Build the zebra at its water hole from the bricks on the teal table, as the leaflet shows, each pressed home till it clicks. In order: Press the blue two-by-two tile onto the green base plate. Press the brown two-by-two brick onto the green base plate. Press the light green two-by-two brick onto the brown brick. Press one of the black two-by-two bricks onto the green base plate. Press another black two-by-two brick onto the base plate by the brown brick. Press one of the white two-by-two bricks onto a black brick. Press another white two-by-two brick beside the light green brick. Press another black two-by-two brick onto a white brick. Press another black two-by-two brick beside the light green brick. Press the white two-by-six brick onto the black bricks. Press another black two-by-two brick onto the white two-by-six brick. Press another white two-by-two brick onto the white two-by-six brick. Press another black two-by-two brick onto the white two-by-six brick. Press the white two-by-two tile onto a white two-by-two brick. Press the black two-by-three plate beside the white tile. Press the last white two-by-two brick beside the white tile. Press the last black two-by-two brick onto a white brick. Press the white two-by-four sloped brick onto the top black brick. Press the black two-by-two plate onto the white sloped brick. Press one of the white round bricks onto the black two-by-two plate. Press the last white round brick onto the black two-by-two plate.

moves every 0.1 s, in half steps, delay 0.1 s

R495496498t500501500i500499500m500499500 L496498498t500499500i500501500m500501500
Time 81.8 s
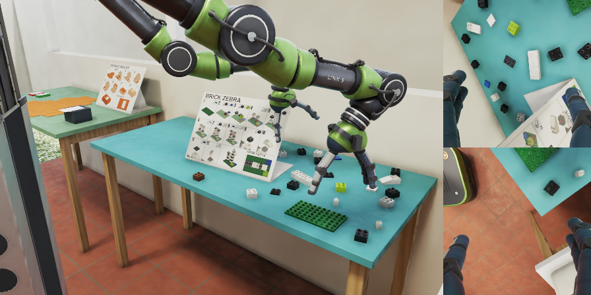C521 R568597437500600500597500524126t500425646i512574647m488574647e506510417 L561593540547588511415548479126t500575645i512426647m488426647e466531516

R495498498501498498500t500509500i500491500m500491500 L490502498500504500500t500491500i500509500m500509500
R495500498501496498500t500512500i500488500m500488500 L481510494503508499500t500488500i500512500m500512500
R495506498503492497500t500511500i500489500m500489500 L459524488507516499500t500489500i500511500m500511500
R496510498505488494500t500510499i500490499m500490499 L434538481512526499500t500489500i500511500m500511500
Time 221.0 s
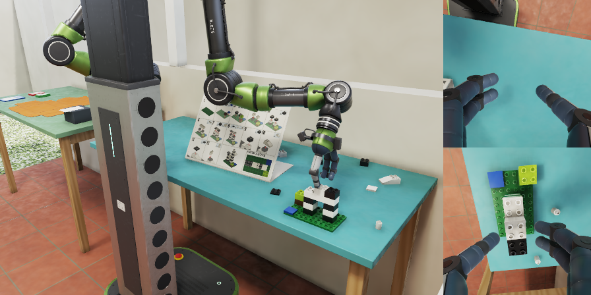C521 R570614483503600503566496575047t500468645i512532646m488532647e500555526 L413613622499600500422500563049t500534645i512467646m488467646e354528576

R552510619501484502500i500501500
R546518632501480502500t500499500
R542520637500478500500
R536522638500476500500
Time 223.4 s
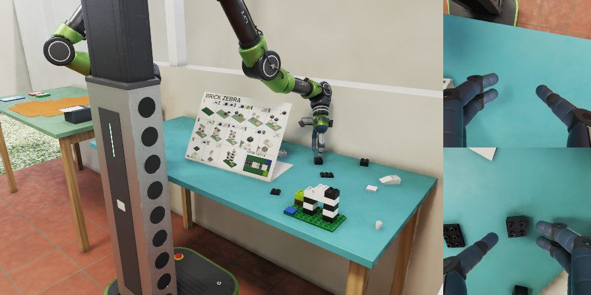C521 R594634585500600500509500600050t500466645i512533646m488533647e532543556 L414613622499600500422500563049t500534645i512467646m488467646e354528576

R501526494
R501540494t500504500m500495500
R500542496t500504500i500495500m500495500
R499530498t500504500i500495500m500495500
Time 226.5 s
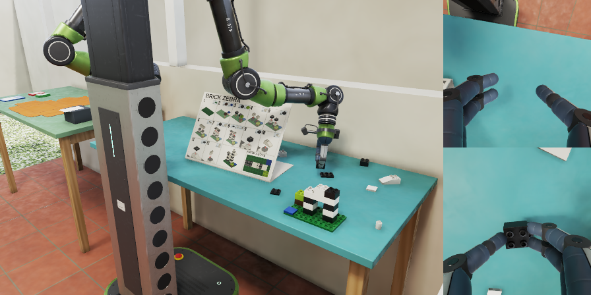C521 R588631551497599513522488597025t500478643i512520646m488520646e514553535 L414613622499600500422500563049t500534645i512467646m488467646e354528576

R454484427485528495500
R468490449489522498500
R483494473
Rt500527488i500474489
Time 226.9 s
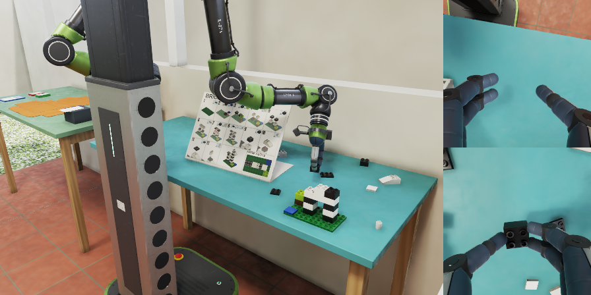C521 R579628536501600505538495592024t500479643i512521646m488519646e503555531 L413613622499600500422500563049t500534645i512467646m488467646e354528576

hold
hold
R500500500
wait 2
R500500500
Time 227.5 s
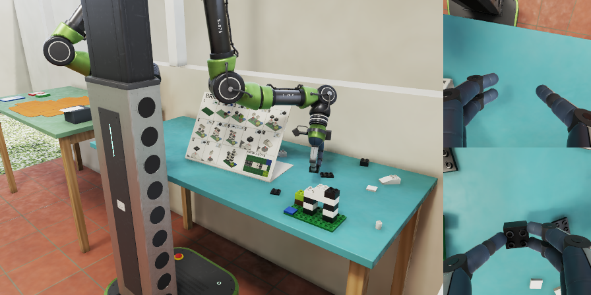C521 R578628536501600504539495592025t500478644i512520646m488520646e502555531 L414613622499600500422500563049t500534645i512467646m488467646e354528576

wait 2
R500496500 L500496500
R500486500e500486500 L500486500e500486500
R500476500e500476500 L499476498e500476500
R500474500e500472500 L497474499e500472500
hold
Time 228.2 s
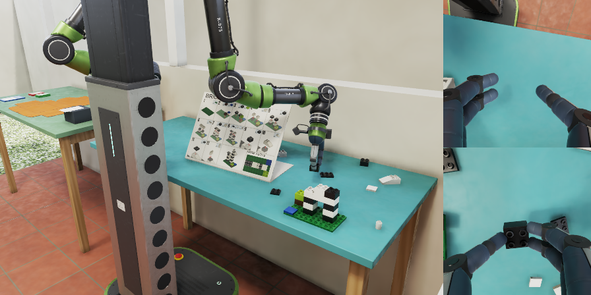C521 R578626536501600504539495592025t500478644i512520646m488520646e502553531 L414611622500600500422500563049t500534645i512467646m488467646e354527576

hold
hold
R498488497500502500500
R496474490500504500500
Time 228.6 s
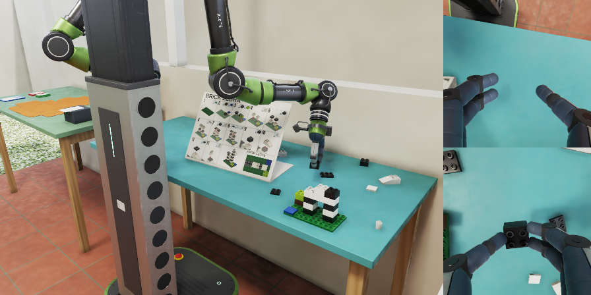C521 R578624536501600504539495592025t500478644i512520646m488520646e502551531 L413609622499600500422500563049t500534645i512467646m488467646e354525576

R491458470500508500500
R482450445500512500500
R473452416500516500500
R466460394499520498500
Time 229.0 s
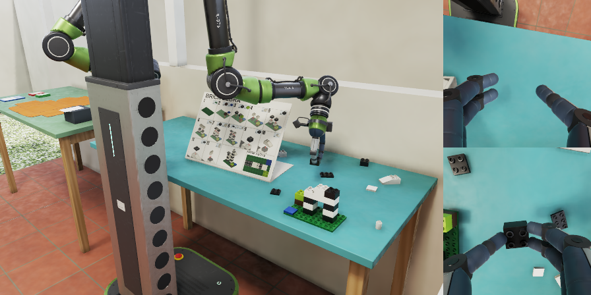C521 R578619533502600504542495591025t500478644i512520646m488520646e500551530 L413609622499600500422500563049t500534645i512467646m488467646e354524575

R463468382499522498500
R460474376498524501500
R461480375498522501500
R461484375498522501500
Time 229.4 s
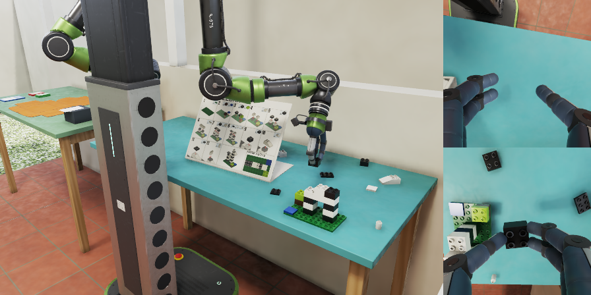C521 R571612513503600505554495584025t500478644i512520646m488520646e493551529 L413609622500600500422500563049t500534645i512467646m488467646e354524575

R465492385497520499500
R468500397497518499500
R476512425497512499500 L500500500
R486520455498508501500
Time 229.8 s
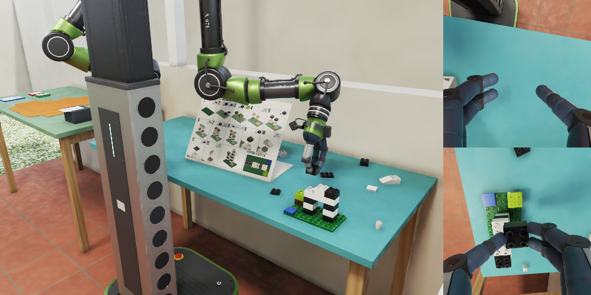C521 R565610493503600504563494577025t500478644i512520646m488520646e492551529 L413609622500600500422500563049t500534645i512467646m488467646e354524575

R493516478
Rt500527489m500475489
hold
hold
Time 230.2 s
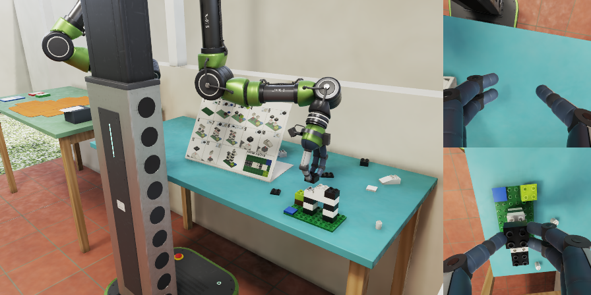C521 R563613487503600504566495575025t500478644i512520646m488520646e493551529 L413609622499600500422500563049t500534645i512467646m488467646e354525576

R500508504
R502516506499498498500
R502524506
R499528503
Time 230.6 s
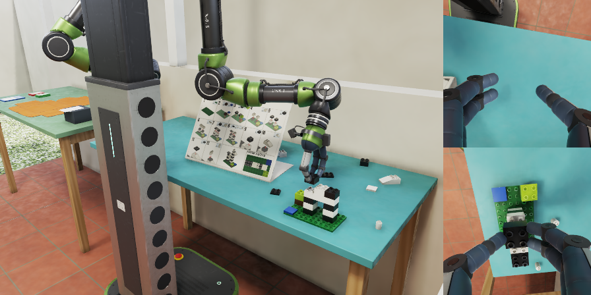C521 R563613487503600503566495575025t500478644i512520646m488520646e493551529 L413609622499600500422500563049t500534645i512467646m488467646e354525576

R500526500
R502520499
R502512499
R502506499
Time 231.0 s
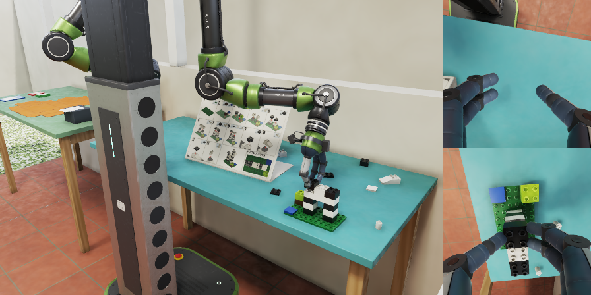C521 R564618487504600503565495575025t500478644i512520646m488520646e493551529 L413609622499600500422500563049t500534645i512467646m488467646e354525576

R502506499
R500508500
R500508500
hold
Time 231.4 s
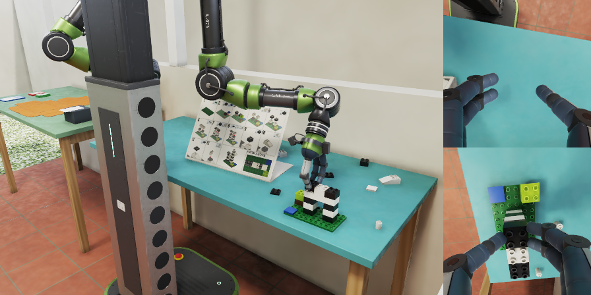C521 R564619487504600503565495575025t500478644i512520646m488520646e494551529 L413609622499600500422500563049t500534645i512467646m488467646e354525576

hold
hold
R498508501
R498512501
R498514501
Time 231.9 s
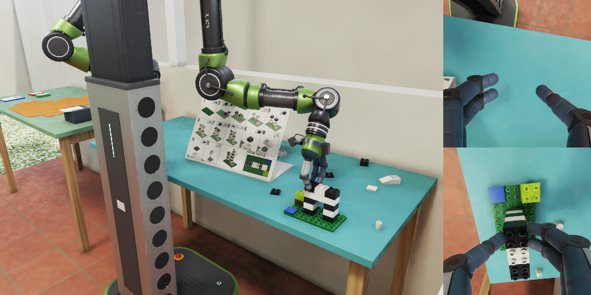C521 R564620487504600503565495575025t500478644i512520646m488520646e494551529 L413609622500600500422500563049t500534645i512467646m488467646e354525576

R498518501
R500518500
R498520501
R498520501
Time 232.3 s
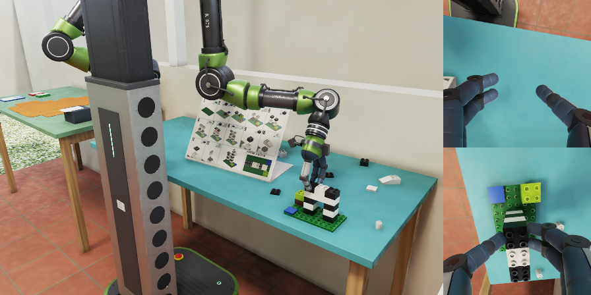C521 R564621487504600503566495575025t500478644i512520646m488520646e494551529 L413609622500600500422500563049t500534645i512467646m488467646e354524576

Rt500529486i500477490m500476490
R498510501
R498502501
hold
